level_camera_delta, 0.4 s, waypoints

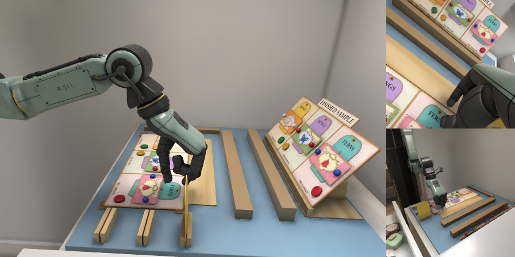R -23 319 499, -14 99 0, 99 14 -2, 9, tips 19 37 149, 21 76 150, 8 52 89, -13 48 79. Camera 378, 1 37 93, 100 -4 0

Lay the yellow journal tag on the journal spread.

R507409470500500498500t500500500i500501500m500500500r500500500
